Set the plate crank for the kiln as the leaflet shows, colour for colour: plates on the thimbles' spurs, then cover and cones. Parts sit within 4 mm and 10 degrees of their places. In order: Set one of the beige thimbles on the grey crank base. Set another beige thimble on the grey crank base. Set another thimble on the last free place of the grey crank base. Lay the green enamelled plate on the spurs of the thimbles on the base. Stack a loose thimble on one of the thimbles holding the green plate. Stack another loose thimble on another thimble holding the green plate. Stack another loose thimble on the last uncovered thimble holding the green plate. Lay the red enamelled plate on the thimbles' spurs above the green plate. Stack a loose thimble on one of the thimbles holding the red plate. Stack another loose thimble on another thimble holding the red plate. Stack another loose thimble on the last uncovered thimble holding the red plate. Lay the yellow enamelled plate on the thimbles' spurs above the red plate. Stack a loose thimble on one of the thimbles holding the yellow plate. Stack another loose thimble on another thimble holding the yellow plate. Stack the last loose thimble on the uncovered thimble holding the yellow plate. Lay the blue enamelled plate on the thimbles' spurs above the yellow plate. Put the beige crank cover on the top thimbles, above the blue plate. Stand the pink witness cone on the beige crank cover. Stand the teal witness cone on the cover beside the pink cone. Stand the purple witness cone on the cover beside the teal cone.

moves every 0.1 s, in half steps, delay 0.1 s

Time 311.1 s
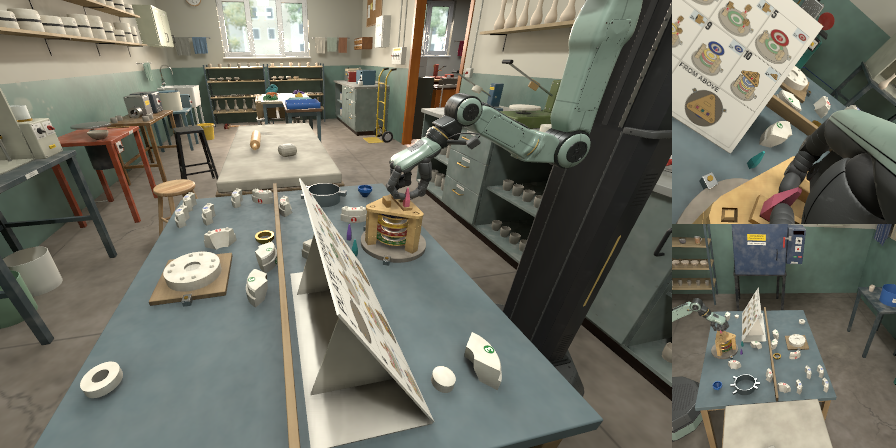C529 R546586440496600500401496486001t523541629i525568631m508555576r487551568e657556463

R500502500
hold
hold
hold
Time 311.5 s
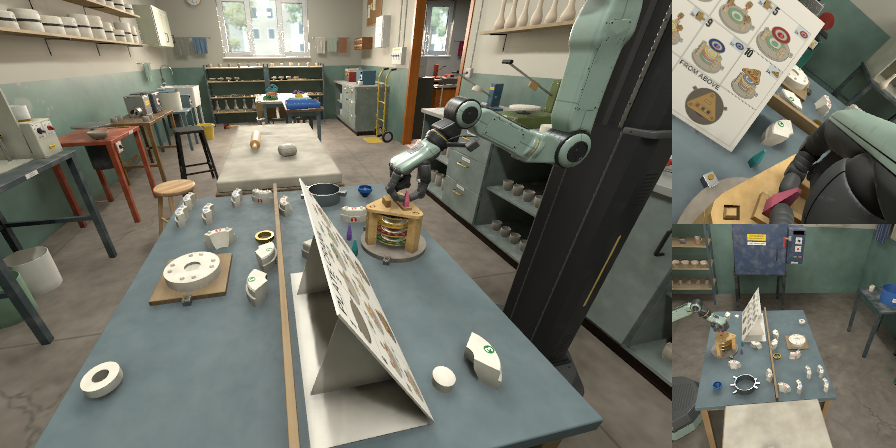C529 R546587440496600500401496486001t523541629i525568631m508555576r487551568e658556463

Rt501504498i500497498
Rt500501500i500499500
Rt500499500i500501500
hold
Rt500498500i500502500
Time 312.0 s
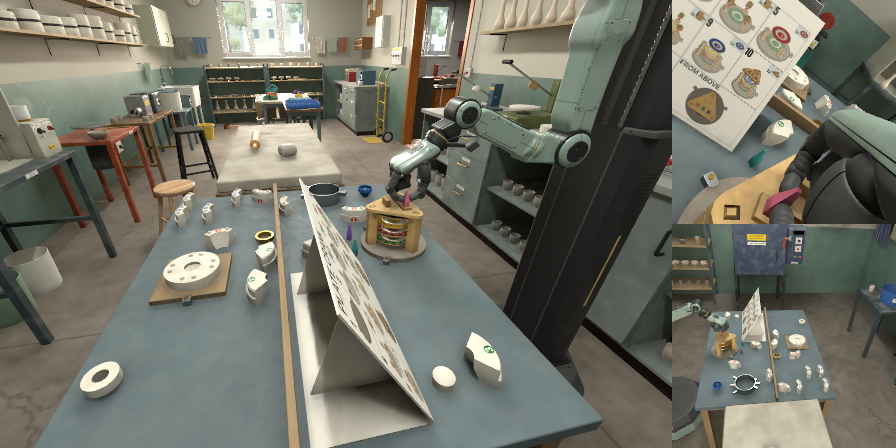C529 R546587440496600500401496486002t523540629i525569631m508555576r487551568e658556463

Rt500498500i500502500
Rt500495500i499505500m500500501r500500501
R500496500t500492501i499509500m500499506r500498505
R500476500t500491500i498511500m500499507r500499506
R500456500t500495499m500500507r500499506
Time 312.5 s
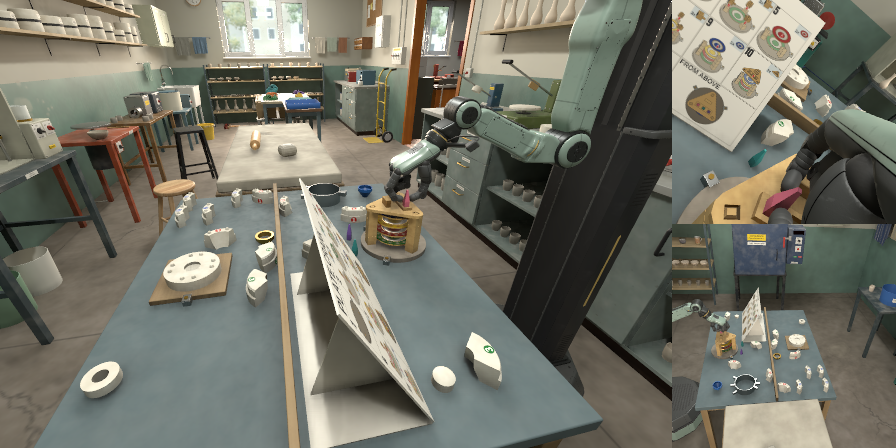C529 R546587440496600500401496486010t523535630i524574631m508554578r487551569e658556463

R496452499502502501500m500500507r500499506
R488458496503506500500m500499506r500499505
R470474490507514498500r500499504
R452492484511522495500m500499502
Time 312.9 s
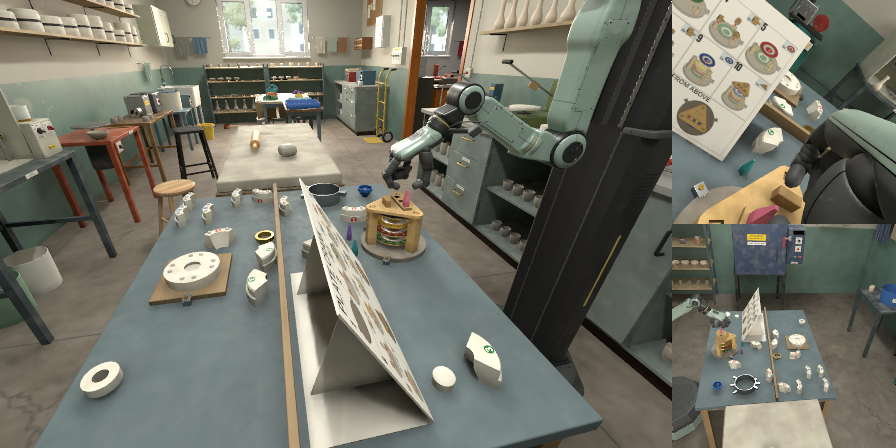C529 R545577440496600501401496488018t523530629i523582631m508553587r487549577e653557462

R432512477513530492500
R417528474516536492500m500500501
R418534477518536493500
R428534479519532494500
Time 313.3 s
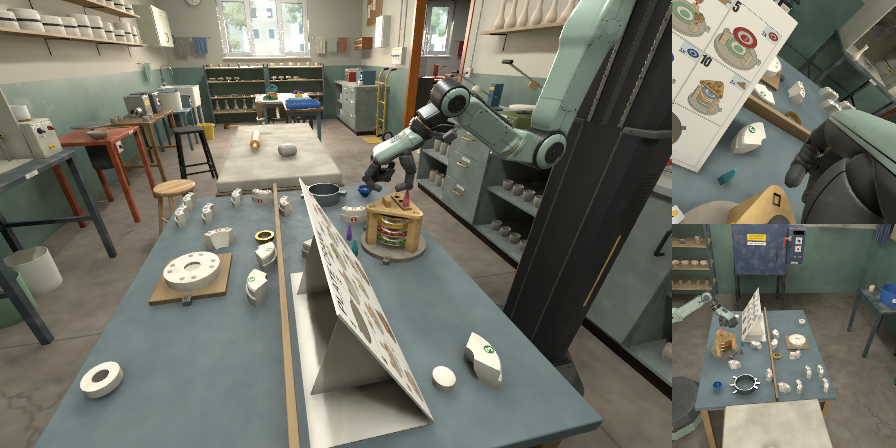C529 R531579436503599511401502510018t523530629i523582631m508552589r487548579e634555456

R436532483519528494500
R445536487521524495500
R455542490522520497500
R467548491522516497500
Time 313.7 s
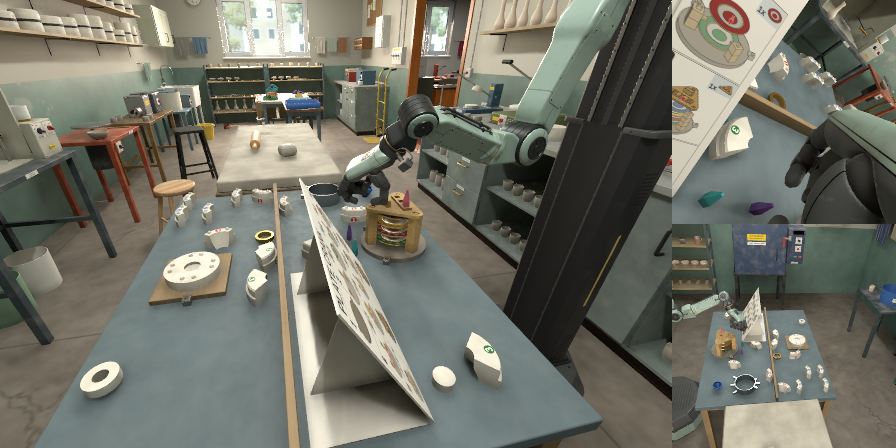C529 R516587433512596524406504533018t523530629i523582631m508552590r487548579e616549447

R482554494520514497500
R491560496518512496500
R495562496518510496500
R498556499515510496500
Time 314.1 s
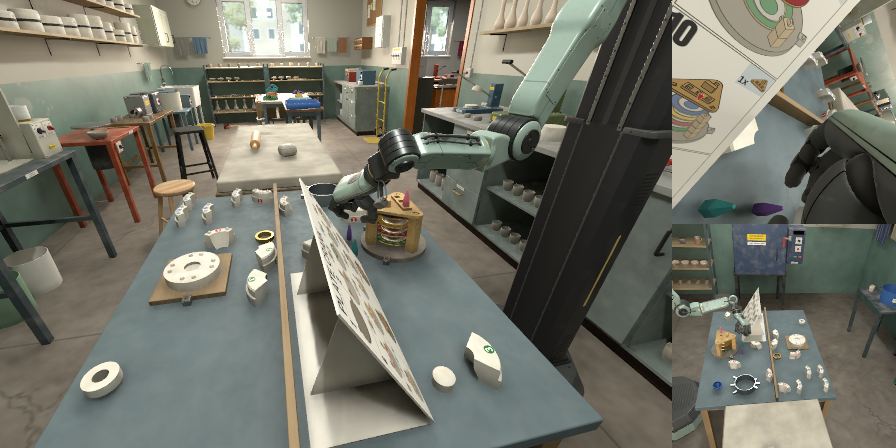C529 R512598432520591537410501544018t523530629i523582631m508552590r487548579e606543439

R503548500510508497500
R503526500
hold
R502500501500500500500
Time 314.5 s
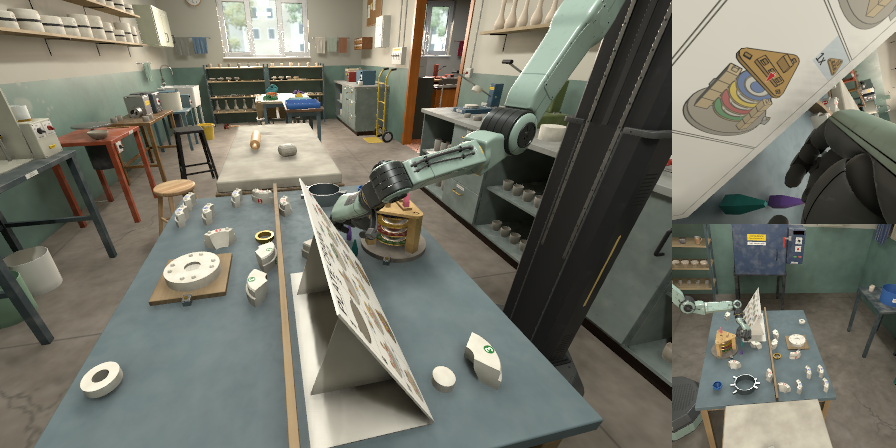C529 R512608432524587543413500550018t523530629i523582631m508552590r487548579e601539435

hold
hold
R498502499i500499500
R500516500t499504500i500496500
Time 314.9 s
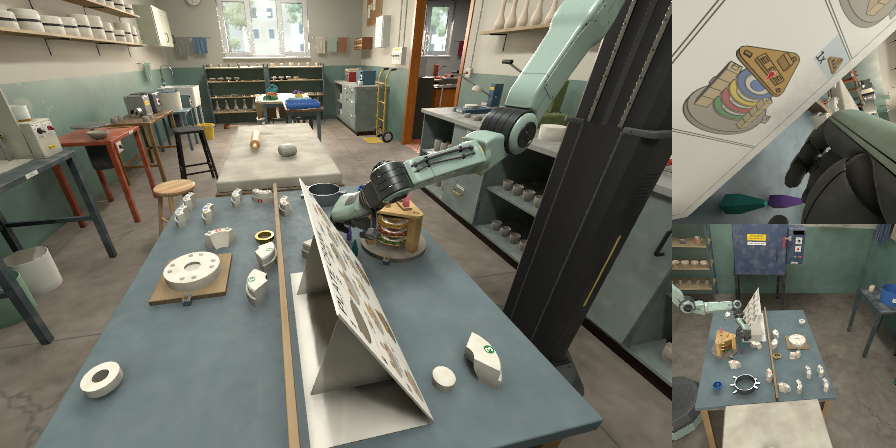C529 R512608432524587543413500550018t523530629i523582631m508552590r487548579e601539435

R502528501500498500500t499505500i500495500
R502538501
R500540500t500499500i500499500
R498534499t500500499i500498499m500500499
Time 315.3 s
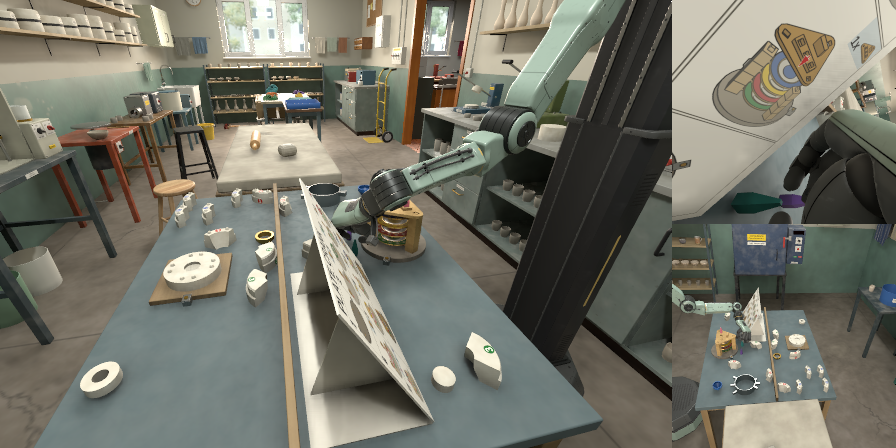C529 R512614433524587544413500549012t522534629i523578631m508552590r487548579e600538434

R498522499t500498500i500499500m499500500
R500512500t500502500m500500501
Ri500498499m500501500
Rt500501500i500500499m501500500
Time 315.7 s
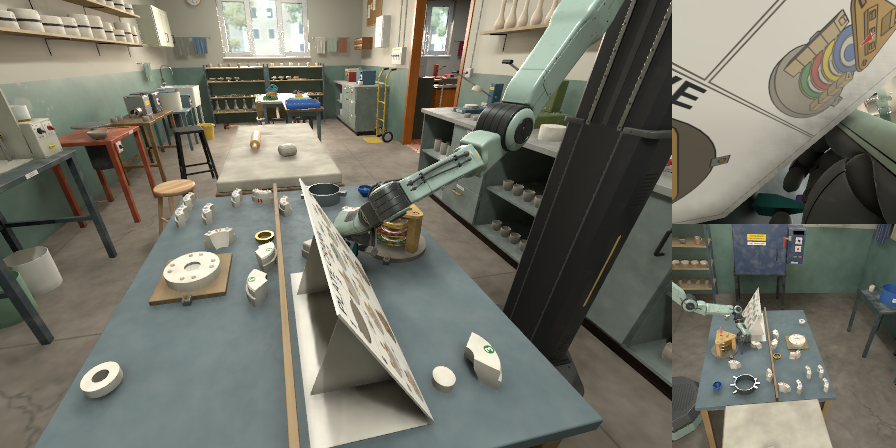C529 R512619432524587544413500549012t522533628i523577631m508552589r487548579e597536433

Rt500501500i500501500
Ri500499501
Rt500504500i500496501m499500500
Rt500505500i500495500
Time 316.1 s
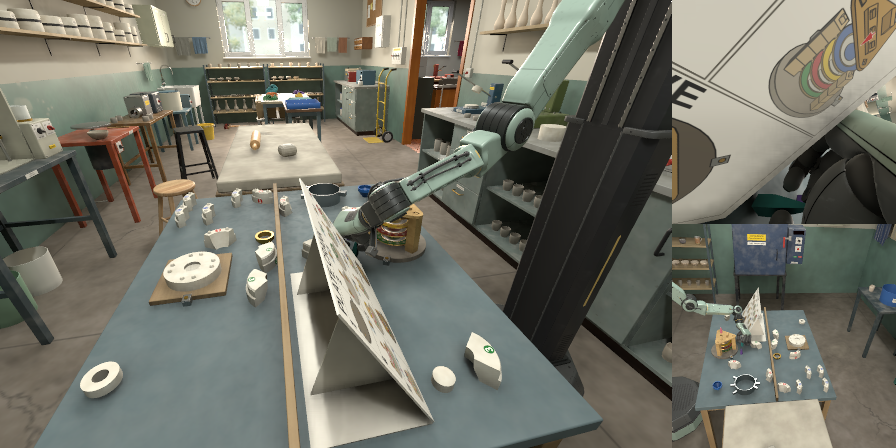C529 R512619432524587544413500549010t522535629i523577630m509552589r487548579e597536433

Rt501499500i501495500
Rt500497500i501495500
Rt500497500i501495500
Ri501495500
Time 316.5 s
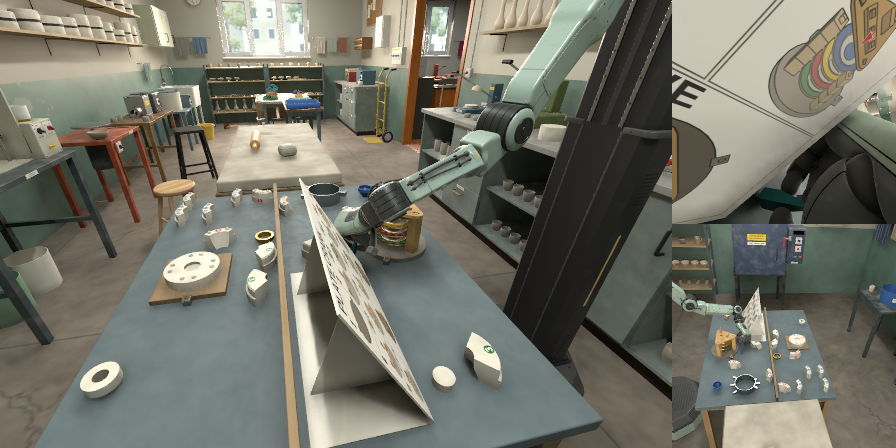C529 R512619433524587544413500549006t522536629i524571631m508552589r487548579e597536433

Ri500495500
Ri500495500
Rt500503499i500498498
Rt501506498i501497497m500500497r500500497
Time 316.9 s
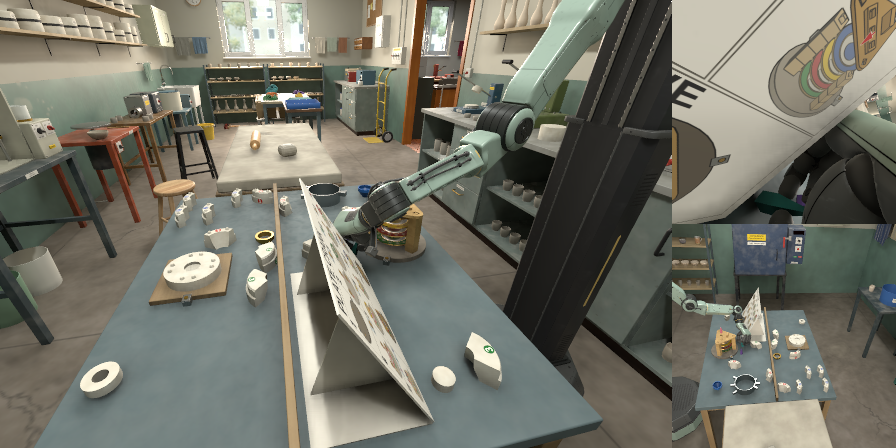C529 R512619433524587544413500549005t522535629i525566632m508552589r487548579e597536433

Rt501508497i501495496m501500496r500500496
R500496500
R500478500t500507498i501493497m500500496r500500497
R502456501t500508497m500500496r500500497
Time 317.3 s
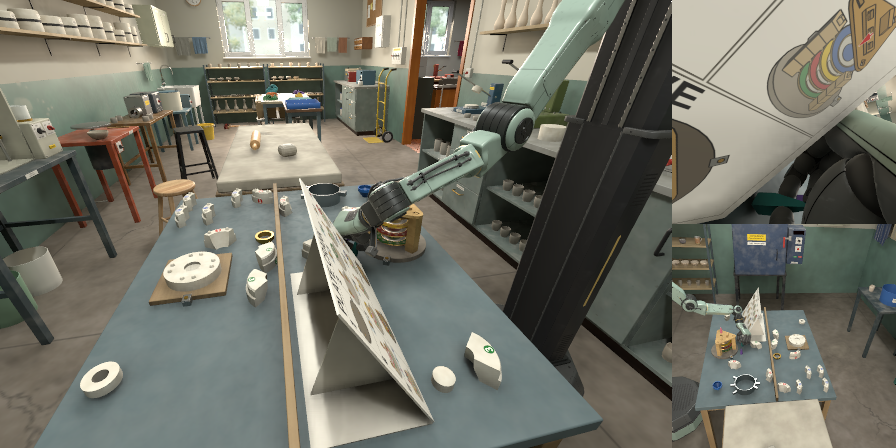C529 R512619432524587544413500549001t523538628i525565630m508553586r487549576e598537433

R503434502500498500500i501493497r500500497
R506422505500496500500t500509497i501493497m500500496r500501497
R511420505501492498500r500501497
R518422509501486498500t501508497m500500496r500501497
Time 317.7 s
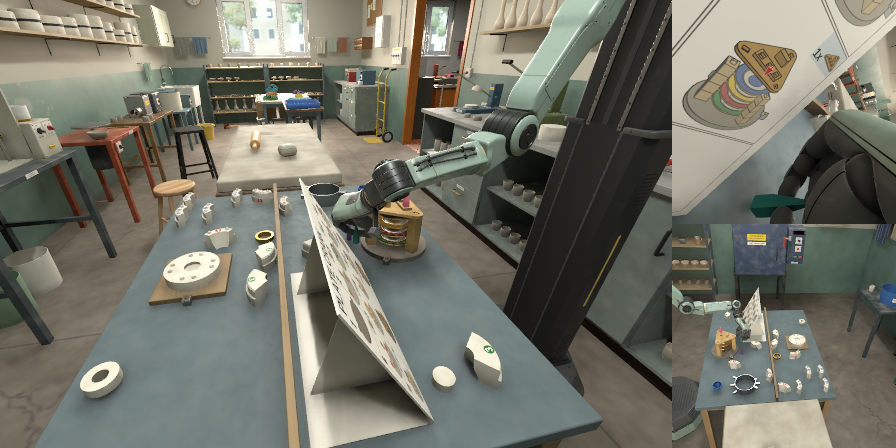C529 R512606433523587544412499547001t522539628i525564631m508553581r487549572e603541436

R522426511501484498500
R528432513501480498500m500501497r500501498
R533434516501476498500
R537438520501474498500
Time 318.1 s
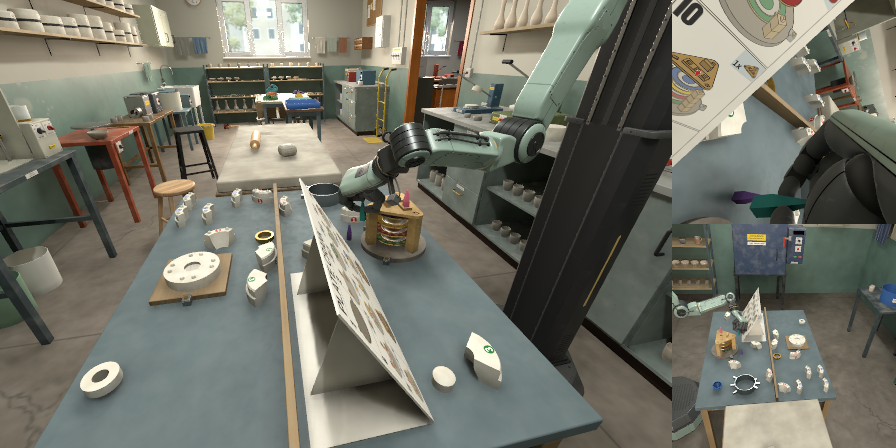C529 R517589435517587546407500536001t522539629i525564631m508553577r487550569e612547441

R545446523501470498500r500501499
R553456529501468498500
R561472532501466498500
R570494537501462498500
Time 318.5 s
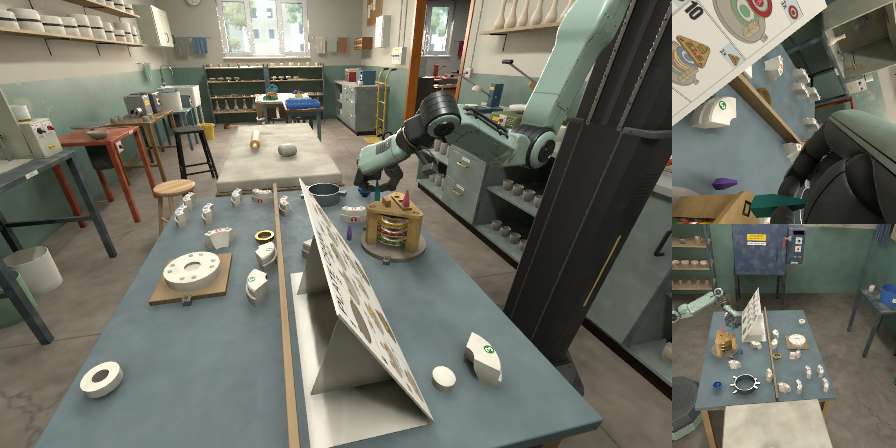C529 R526577440507587549401500514001t522539629i525564631m508554576r487551568e626553449

R573510539500462500500
R562516533500468500500
R545516523500476500500
R522512511501488498500
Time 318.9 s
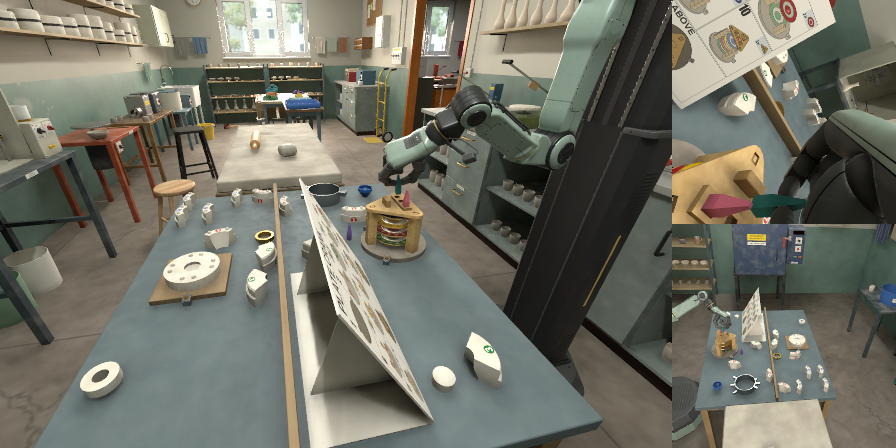C529 R541577448493587549401500486001t522539629i525564631m508554576r487551567e647557460

hold
R498502499
R500500500500500500500
hold
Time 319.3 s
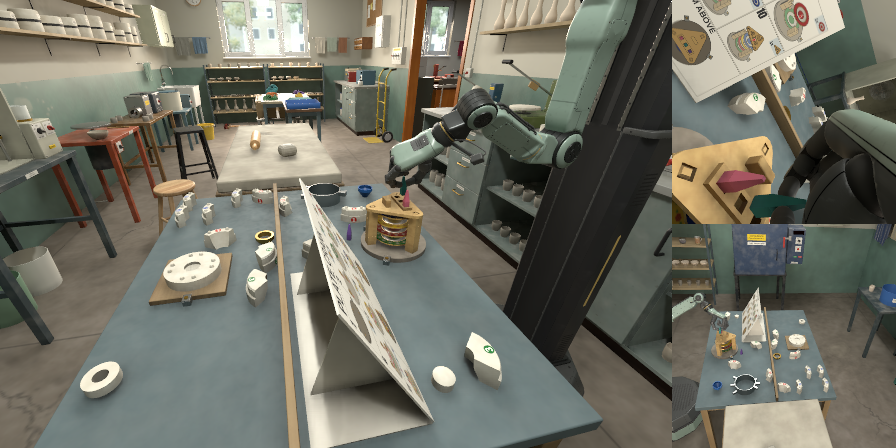C529 R544579449491587549402501480001t522539629i525564631m508554576r487551567e652557462

hold
hold
hold
R497514498496498502500
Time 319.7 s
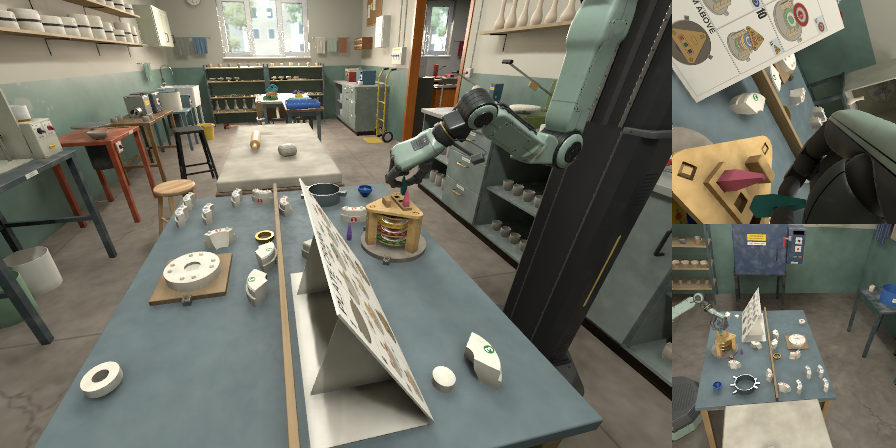C529 R544579449490587549402500480001t522539629i525564631m508554576r487551567e652557462

R497524498492496504500
R497524500493498502500
R500520500
R500518500
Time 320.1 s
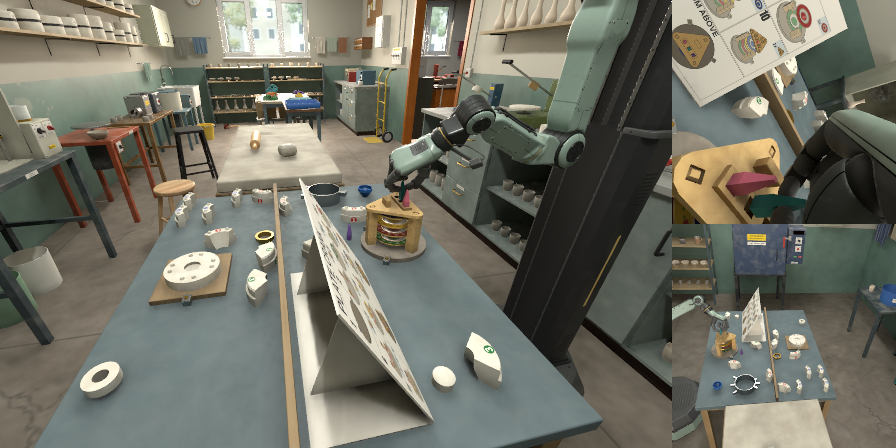C529 R543583449488588545402498479001t522539629i525564631m508554576r487551567e655557463

R498516499
R501514498
hold
hold
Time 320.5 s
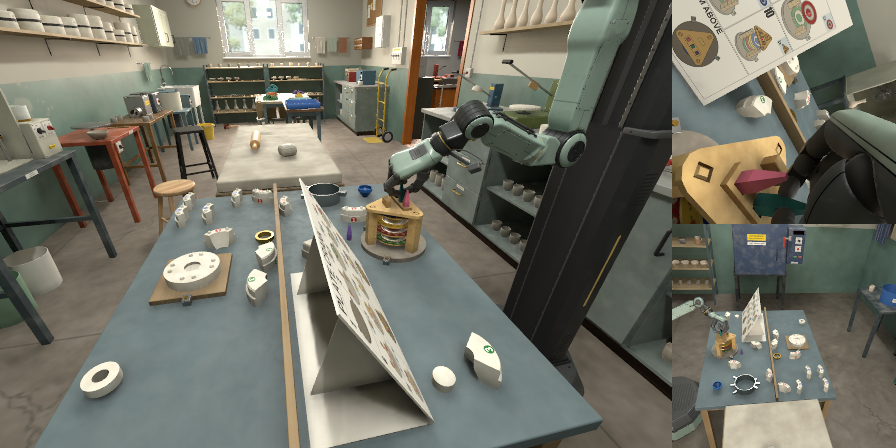C529 R543585449488589545402498479002t521538629i525565631m508554576r487551567e655557463

hold
hold
R500500497506500502500
R500496497513500502500
R500494497520500503500
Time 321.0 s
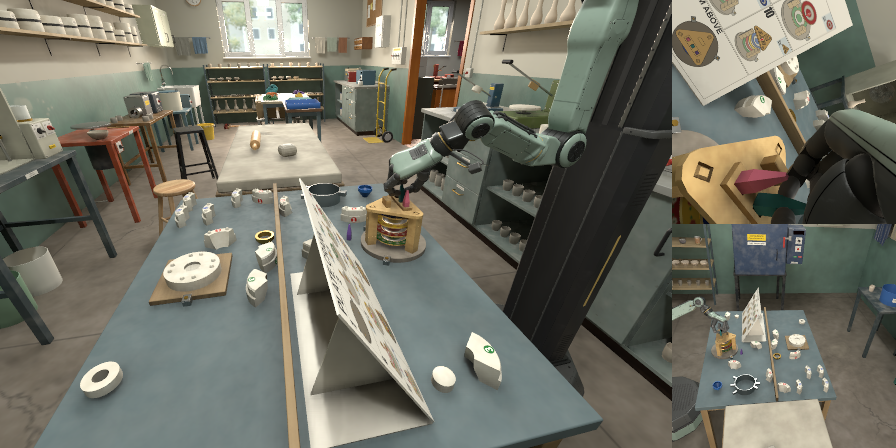C529 R543585449488588546402497479002t521538629i525565631m508554576r487551567e655557463

R500494497526500505500
R500498497525500503500
R500500497518500503500
hold
